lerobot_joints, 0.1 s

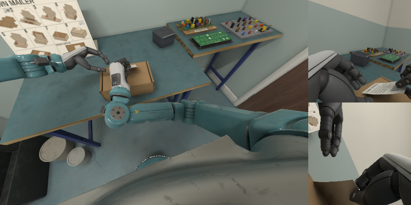R joints 53 2 -74 106 -61 -103 49, 547 -27 916, 74 -45 -50, 57 4 82, 0, tips 15 41 124, 21 52 125, 4 52 124. L joints 118 35 -131 83 31 33 118, 600 60 918, -28 -78 -57, -85 48 -23, 26, tips 15 -26 124, 21 -67 125, 4 -67 125. Torso joints 184. Base. Camera 188 -23 1219, 48 -17 -86, -33 -94 0
{"right_j1.pos": 53.1, "right_j2.pos": 1.7, "right_j3.pos": -73.7, "right_j4.pos": 106.5, "right_j5.pos": -60.5, "right_j6.pos": -103.3, "right_j7.pos": 49.1, "right_grip.pos": 0, "right_thumb_x.pos": 15.4, "right_thumb_y.pos": 41.4, "right_thumb_z.pos": 123.8, "right_index_x.pos": 21.3, "right_index_y.pos": 52.1, "right_index_z.pos": 125.5, "right_middle_x.pos": 4.1, "right_middle_y.pos": 52.3, "right_middle_z.pos": 123.7, "left_j1.pos": 118.3, "left_j2.pos": 35.4, "left_j3.pos": -131.2, "left_j4.pos": 82.7, "left_j5.pos": 31.2, "left_j6.pos": 33.4, "left_j7.pos": 118.4, "left_grip.pos": 27, "left_thumb_x.pos": 15.3, "left_thumb_y.pos": -26.4, "left_thumb_z.pos": 124.2, "left_index_x.pos": 21.0, "left_index_y.pos": -67.1, "left_index_z.pos": 125.4, "left_middle_x.pos": 4.2, "left_middle_y.pos": -67.2, "left_middle_z.pos": 125.1, "t1.pos": 183.8, "forward.pos": 0.0, "left.pos": 0.0, "turn_left.pos": 0.0}

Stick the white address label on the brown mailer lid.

{"right_j1.pos": 49.7, "right_j2.pos": 1.0, "right_j3.pos": -72.4, "right_j4.pos": 106.7, "right_j5.pos": -62.3, "right_j6.pos": -102.0, "right_j7.pos": 48.0, "right_grip.pos": 0, "right_thumb_x.pos": 18.0, "right_thumb_y.pos": 51.9, "right_thumb_z.pos": 120.0, "right_index_x.pos": 20.4, "right_index_y.pos": 43.0, "right_index_z.pos": 121.5, "right_middle_x.pos": 4.5, "right_middle_y.pos": 47.2, "right_middle_z.pos": 121.0, "left_j1.pos": 115.1, "left_j2.pos": 30.4, "left_j3.pos": -128.6, "left_j4.pos": 75.5, "left_j5.pos": 29.0, "left_j6.pos": 36.0, "left_j7.pos": 121.9, "left_grip.pos": 27, "left_thumb_x.pos": 15.4, "left_thumb_y.pos": -27.2, "left_thumb_z.pos": 124.3, "left_index_x.pos": 21.0, "left_index_y.pos": -67.0, "left_index_z.pos": 125.4, "left_middle_x.pos": 4.1, "left_middle_y.pos": -67.8, "left_middle_z.pos": 124.9, "t1.pos": 183.0, "forward.pos": 0.0, "left.pos": 0.0, "turn_left.pos": 0.0}
